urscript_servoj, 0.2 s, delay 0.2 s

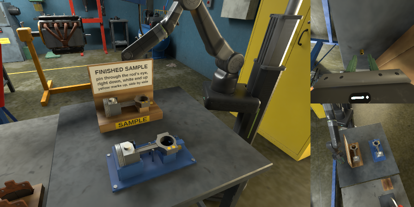R joints -25 51 72 29 27 -44, 680 286 37, 39 42 -82, -73 68 0, 32. Torso joints 418. Base. Camera 350 1003 465, 12 -85 -52, -99 -14 1
servoj([-0.4448, 0.8968, 1.2520, 0.5029, 0.4653, -0.7713])
rq_move(180)
set_torso([0.418])
set_base([0.000, 0.000, 0.0000])

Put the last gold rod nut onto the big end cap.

servoj([-0.4514, 0.9357, 1.2317, 0.5039, 0.4471, -0.7661])
